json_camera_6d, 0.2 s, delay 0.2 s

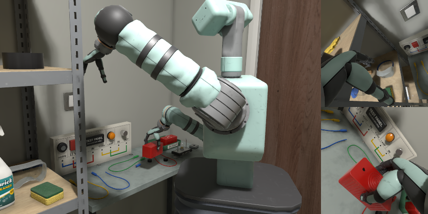R -40 198 1324, -2 98 18, -84 -11 53, 50, tips 13 8 105, 18 70 105, 4 71 105. L -248 -98 960, -2 98 18, 98 6 -21, 81, tips 13 10 103, 18 -89 104, 3 -90 105. Base. Camera 564, 2 -98 -18
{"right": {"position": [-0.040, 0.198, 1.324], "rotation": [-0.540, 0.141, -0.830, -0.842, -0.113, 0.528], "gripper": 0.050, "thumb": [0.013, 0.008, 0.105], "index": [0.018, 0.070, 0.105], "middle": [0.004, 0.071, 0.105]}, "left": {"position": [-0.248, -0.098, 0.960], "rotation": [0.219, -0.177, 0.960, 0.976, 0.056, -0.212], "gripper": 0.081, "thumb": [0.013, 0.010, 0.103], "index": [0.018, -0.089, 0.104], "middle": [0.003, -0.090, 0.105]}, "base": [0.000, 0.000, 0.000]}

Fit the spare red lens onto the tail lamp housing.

{"right": {"position": [0.020, 0.166, 1.394], "rotation": [-0.598, 0.142, -0.789, -0.801, -0.123, 0.585], "gripper": 0.035, "thumb": [0.015, 0.033, 0.100], "index": [0.018, 0.055, 0.103], "middle": [0.004, 0.061, 0.103]}, "left": {"position": [-0.248, -0.098, 0.960], "rotation": [0.219, -0.176, 0.960, 0.976, 0.056, -0.212], "gripper": 0.081, "thumb": [0.013, 0.010, 0.103], "index": [0.018, -0.089, 0.104], "middle": [0.003, -0.090, 0.105]}, "base": [0.000, 0.000, 0.000]}
